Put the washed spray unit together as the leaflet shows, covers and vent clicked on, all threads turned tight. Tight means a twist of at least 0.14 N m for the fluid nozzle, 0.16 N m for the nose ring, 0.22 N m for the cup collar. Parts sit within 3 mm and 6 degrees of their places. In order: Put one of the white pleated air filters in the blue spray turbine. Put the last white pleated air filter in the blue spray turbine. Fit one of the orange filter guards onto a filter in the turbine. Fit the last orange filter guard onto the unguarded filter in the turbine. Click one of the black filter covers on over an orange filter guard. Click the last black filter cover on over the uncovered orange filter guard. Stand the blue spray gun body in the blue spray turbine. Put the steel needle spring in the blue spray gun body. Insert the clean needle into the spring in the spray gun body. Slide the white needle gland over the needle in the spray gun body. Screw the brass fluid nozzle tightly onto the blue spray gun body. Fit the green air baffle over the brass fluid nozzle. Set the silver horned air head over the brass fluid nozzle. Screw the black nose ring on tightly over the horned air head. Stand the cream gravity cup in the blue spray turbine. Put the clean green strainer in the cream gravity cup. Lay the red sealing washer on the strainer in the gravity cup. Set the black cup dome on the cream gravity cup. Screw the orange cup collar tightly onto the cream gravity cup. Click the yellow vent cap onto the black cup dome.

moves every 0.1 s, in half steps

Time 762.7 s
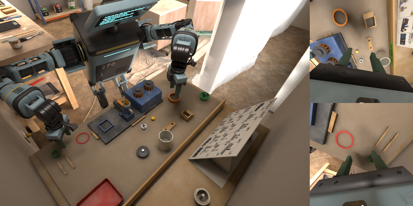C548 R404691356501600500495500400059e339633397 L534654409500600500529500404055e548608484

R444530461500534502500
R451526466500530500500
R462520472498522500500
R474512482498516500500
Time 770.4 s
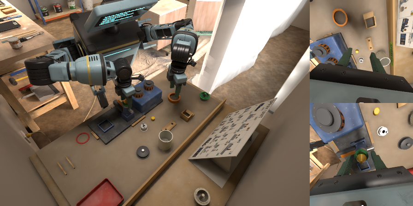C548 R473671403500600500560500420056e398610387 L534654409500600500529500404055e548608484

R490460477500502500508 L468532481
R480442459500504500500 L450550471
R471438442500506500513 L439562465
R464454425500510500500 L430568460
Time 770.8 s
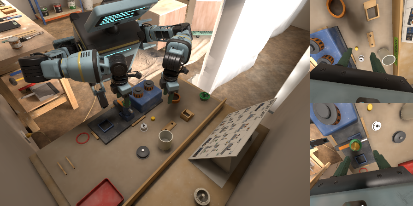C548 R469661395500600500558500419070e393607388 L524664403500600500529500404055e544612478

R459470408500512500505 L425572457
R455484400500512500500e461506497 L425574457e448532451
R453490399500510500506 L427572456
R453490401500510500500 L432564462
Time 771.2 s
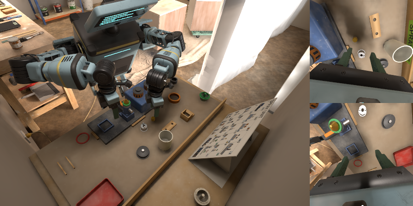C548 R460656374500600500551500414081e384609387 L508679394500600500529500404055e533620467

R456490402498512500504 L439560466
R459492408498510502500 L455546474
R463494421500508500500 L470528483
R473494440500508500500 L486514492
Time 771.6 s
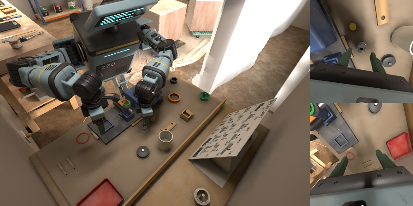C548 R450654355500600501545501410085e381612386 L497689388500600500529500404055e524627460

R483496460 L495506497
R492498481498502500500
R497500494498500500503
hold
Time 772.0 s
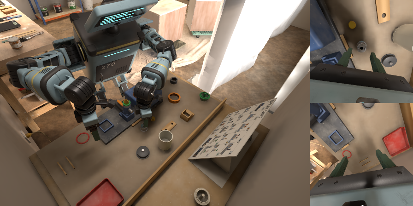C548 R448654349500600500542500409088e382612386 L497690388500600500529500404055e524627460

R500500500
hold
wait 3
L498518498
L497536496
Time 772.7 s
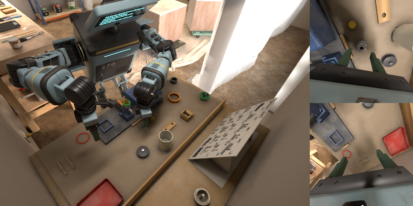C548 R448654349500600500543500409088e382612386 L497691388500600500529500404055e524628460

L497548496
L500548498e497522494
L500542500e497516496
L500530500
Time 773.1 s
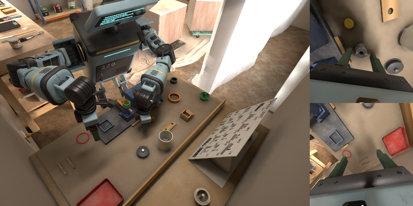C548 R448654349500600500543500409088e382612386 L496701387500600500529500404055e523633459

L500516500
hold
hold
L500500500500500500478
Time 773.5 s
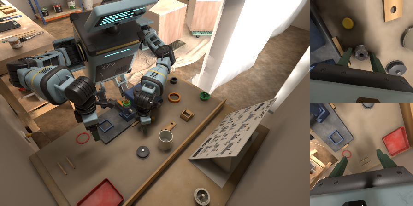C548 R448654349500600500543500410088e382612386 L496703387500600500529500404054e523634459

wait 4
L500500500500500500497
hold
hold
L500482500
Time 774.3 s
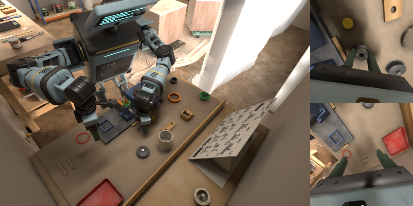C548 R448654349500600500543500409088e381612386 L496703387500600500529500404035e523634459

L496462503500502500500
L491440506500512500500
L486426511500522500500
Re502500500 L480416514500530500500e498450509
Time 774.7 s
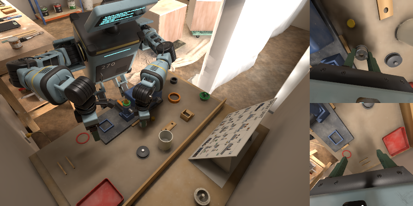C548 R448654349500600500543500409088e381612386 L495692388500600500521500402035e524628460

L475412517502534500500
L471406518502536500500
L469406518500536500500
L473422519500536500500
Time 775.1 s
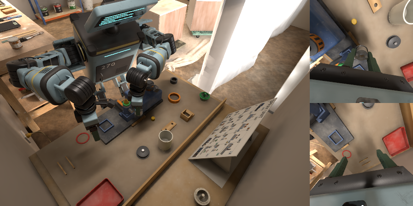C548 R448654349500600500543500409088e382612386 L489672392500600500495500400035e522618462

L477438516502536500500e487466508
L475442517502536500500
L469446518500536500500
L473462517500538500500
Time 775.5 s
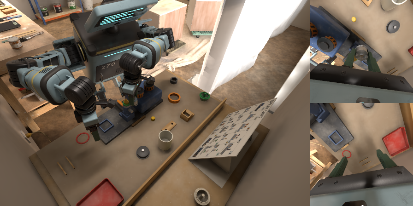C548 R448654349500600500543500409088e382612386 L483658396500600500468500405035e519611464

L480482514500536500500
L480494514502536500500
L478500514502536500500
L476506515500534500500
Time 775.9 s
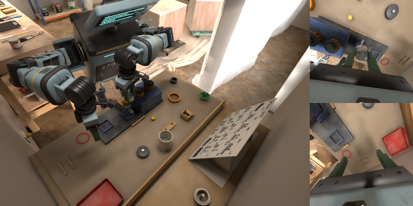C548 R448654349500600500543500409088e382612386 L478656399500600500443500418035e519610464

L480510512500528500500e500498502
L485512509500520500500
L489510508500512500500
L495506505500506500500
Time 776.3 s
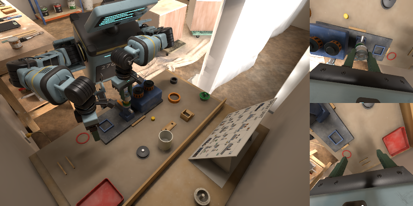C548 R448654349500600500543500409088e382612386 L475658401500600500431500428035e519610464

hold
L498502500
hold
L500500500500502500500
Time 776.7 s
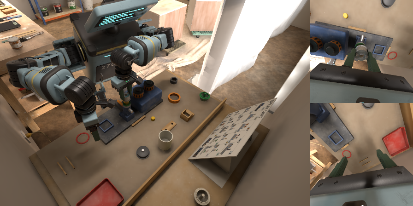C548 R448654349500600500543500409088e382612386 L474659401500600500430500429035e519611464

hold
L500500500
hold
hold
L495504507500496500500
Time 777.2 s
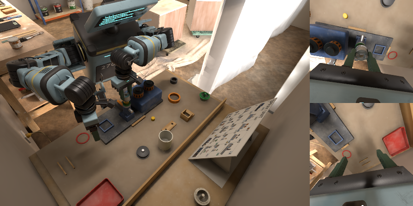C548 R448654349500600500543500409088e382612386 L474659401500600500429500429035e519611464

L494508513500494500500
L496512511
L499516504
L500522500
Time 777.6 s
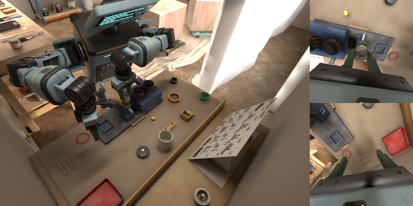C548 R448654349500600500543500409088e382612386 L473662403500600500431500427035e521611464

L500526500
L500528500
L500524500
L500516500
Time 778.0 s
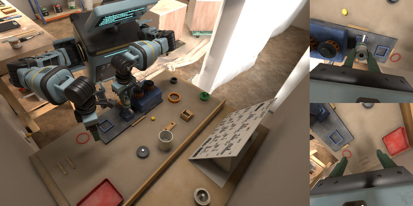C548 R448654349500600500543500409088e382612386 L473667403500600500431500428035e522614463

hold
hold
L500500500
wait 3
L500500500500500500515
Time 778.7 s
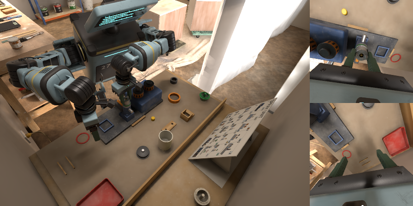C548 R448654349500600500543500409088e382612386 L473668403500600500431500428035e522615463

hold
hold
hold
hold
hold
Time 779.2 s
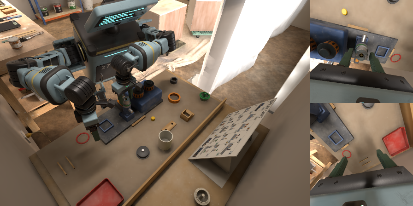C548 R448654349500600500543500409088e382612386 L473668403500600500431500428050e522615463

L505480505
L513458516500500500503
L527444534e527464528
L542444549500500500503e546462540
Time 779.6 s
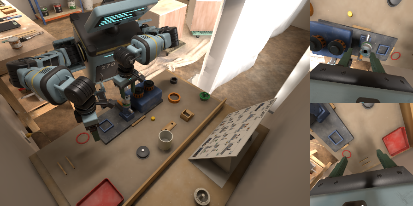C548 R448654349500600500543500409088e382612386 L477659408500600500431500428055e525610466

L557464567e569474552
L567490579e584492560
L572510584502498500500e588502567
L572518582502498500504e580506569
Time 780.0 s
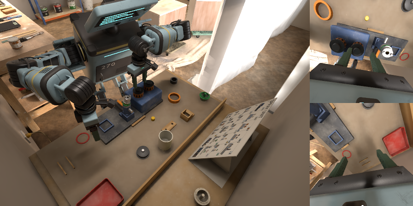C548 R448654349500600500543500410088e381612386 L492657425500600499432500427059e542607479

L570522583e577510575
L570522583
L570522585
L570524583502500502504
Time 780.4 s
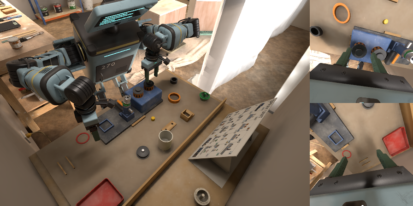C548 R448654349500600500543500409088e381612386 L507661443500600499432500427063e558611497

L570526583
L570532581e548530597
L565542578e540532596
L562550574502500500504
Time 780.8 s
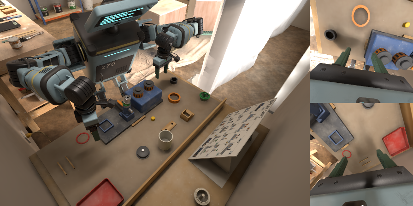C548 R448654349500600500543500409088e381612386 L521669460500600500432500427067e569618518

L562558570
L559562568500500500500
L559562568
L557562569500500500503
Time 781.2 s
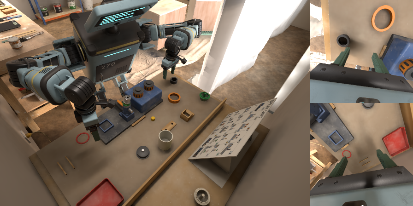C548 R448654349500600500543500409088e381612386 L535682476499600500432499427070e574629539

L554556563
L547548554
L536536540
L523524526
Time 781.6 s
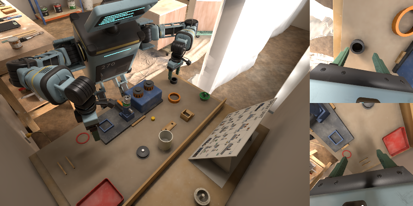C548 R448654349500600500543500409088e381612386 L544692487499600500432500427070e572637558

L510512512
L505504503
hold
hold
L500500500
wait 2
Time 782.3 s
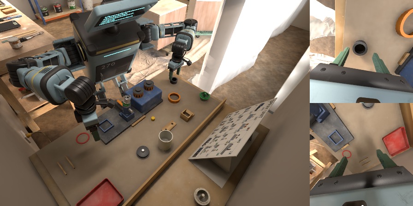C548 R448654349500600500543500409088e381612386 L545693488500600500432500427070e571638560

L501514504
L503528508
L503538506
L502538502
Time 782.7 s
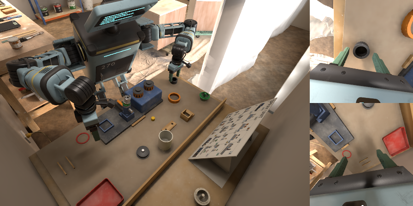C548 R448654349500600500543500409088e381612386 L545699489500600500432500427070e571640561

L500532500
L500522500
L500512500
hold
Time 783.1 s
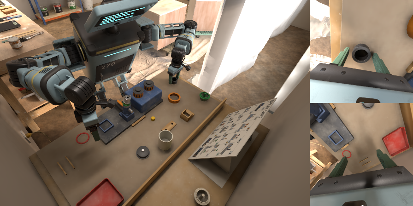C548 R448654349500600500543500409088e381612386 L545703489500600500432500427070e571641561

hold
L500500500500500500477
hold
hold
hold
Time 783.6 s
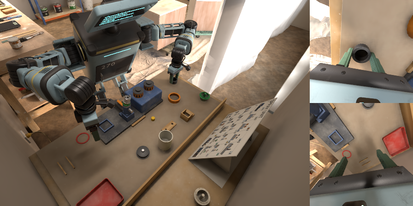C548 R448654349500600500543500409088e381612386 L545703489500600500432500427051e571641561

hold
hold
L498482498500500500496e502488498
L495464493500498500500
L482450477500490500500
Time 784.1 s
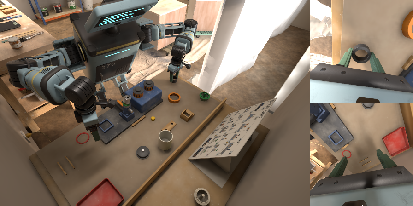C548 R448654349500600500543500409088e382612386 L544698488500600500433500426051e571639560

L466442461500482500500
L456438447500478500500
L448438438500474500500
L444440437500472500500e502448402
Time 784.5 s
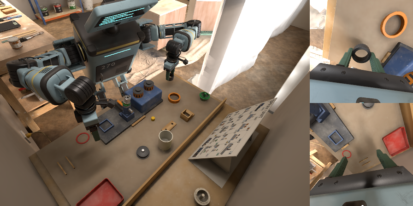C548 R448654349500600500543500409088e382612386 L534685476500600500447500415051e574632544

L443440435500472500500
L445438435500474500500
L445438435500474500500
L443440435498474500500
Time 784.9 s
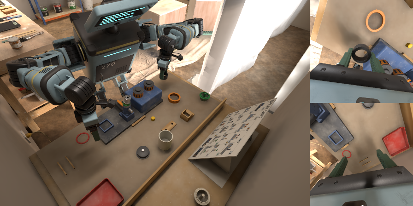C548 R448654349500600500543500409088e382612386 L522671461500600500465501406051e571621523

L443442435498474500500
L445452435500472500500e462452424
L445462435500468500500
L440472430498468500500
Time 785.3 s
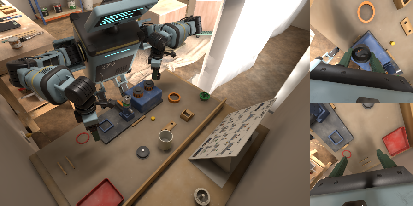C548 R448654349500600500543500409088e382612386 L510662447500600501487501401051e563611506

L435476424498470500500
L435478421498470500500
L433478421498468500500e432472427
L433480421498468500500e427474432
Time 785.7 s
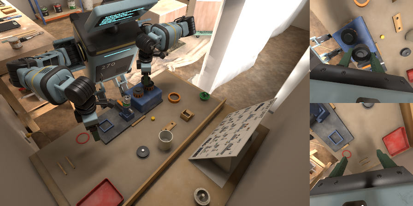C548 R448654349500600500543500409088e382612386 L495657430500600500510500401051e550605488

L433480421498468500500e421480433
L433482421498470500500e419488438
L435486422498470500500e416494440
L442494429500472500500e420500450
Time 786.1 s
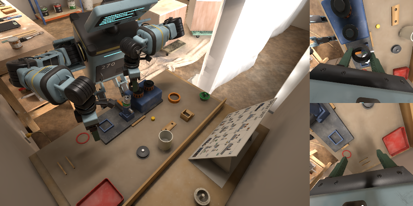C548 R448654349500600500543500409088e382612386 L481653413500600500533500406051e531602474

L450502440500474500500
L463508456498480500500
L477512472498488500500
L491508485498494500500
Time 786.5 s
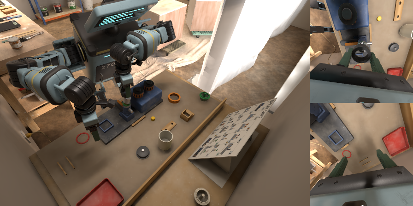C548 R448654349500600500543500409088e382612386 L474655404500600500545500411051e519604467

L497504494
hold
hold
hold
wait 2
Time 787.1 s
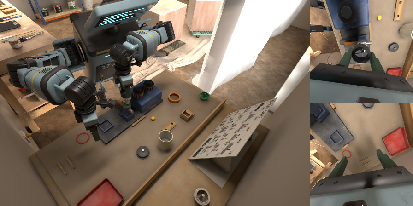C548 R448654349500600500543500409088e382612386 L473655404500600500545500411051e519604466

R506500513500498502497 L510484500
R513500528498496502494 L522470500
R522498545497492505500 L551470499
R526498554497490507495 L577482500
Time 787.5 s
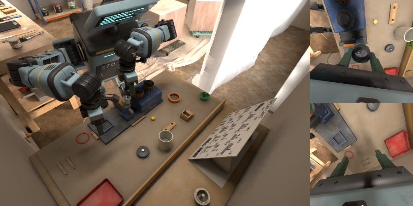C548 R451654356497600499546500411077e382611386 L481650404500600500545500411051e521603468

R532498565497488507500e518480507 L597492498
R535498571495486507496 L605498497
R536498573496486509500 L608498499e547504526
R536498573496486509496 L608500499e544504527
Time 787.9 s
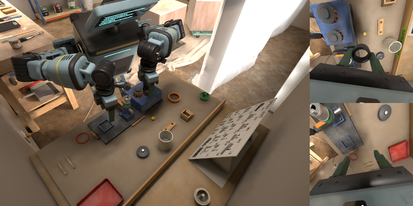C548 R459653371492600495555500416069e387607388 L504650404500600500545500411051e533605473

R536498575495486507500 L607498497e541510525
R536498575495486507495 L607500497e536514518
R536498575495484507500 L607498497e530512517
R536500575495484507496 L607500497e522512510
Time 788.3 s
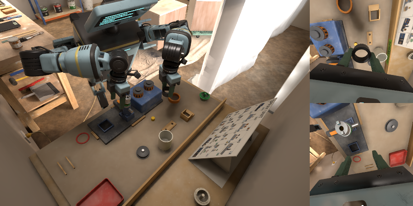C548 R467653388487599489564500423060e395603390 L527650403500600500545500411051e540607478

R536504573495486507500 L599500498e518512509
R533506569495488507497 L585500499e513512504
R529506560495488505500 L565500498e506508501
R523506549496490503500 L542500498
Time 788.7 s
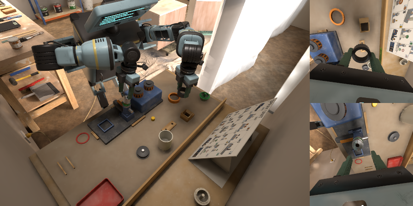C548 R474654402484597484571500430057e406599394 L544650403500600500545500411051e543609479

R516506534498494502500 L520498498
R512504522498496502500 L506498499
R506502513
R503500506500498500500
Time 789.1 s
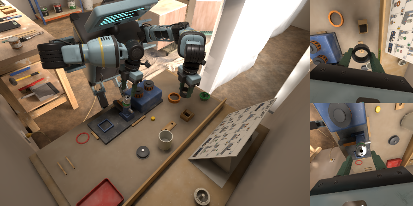C548 R476655406483597482573500432057e411598396 L546650403500600500545500411051e543610479

hold
hold
hold
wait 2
R498516498495500505500
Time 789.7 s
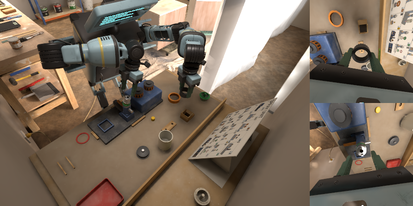C548 R476655406483597482573500432057e411598396 L546650403500600500545500411051e543610479

R497530496491500508500
R495540495
R492542491
R492538491
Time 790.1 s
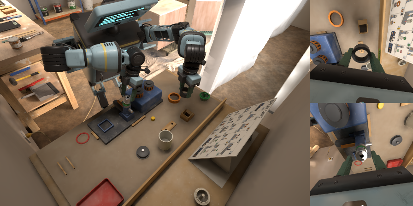C548 R475663405480596479573500432057e412601395 L546650403500600500545500411051e543610479

R495528493
R497514496
hold
hold
R500500500500500500475
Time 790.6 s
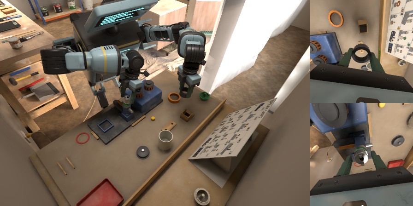C548 R474666404480596479573500432057e412603394 L546650403500600500545500411051e543610479

hold
hold
hold
hold
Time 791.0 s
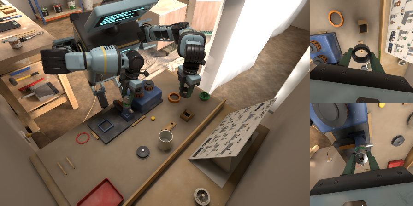C548 R474666404480596479573500432035e412603394 L546650403500600500545500411051e543610479

hold
R500498500504500497500
R500496498509502492500
R498496498514502487500
R495496497518502485500
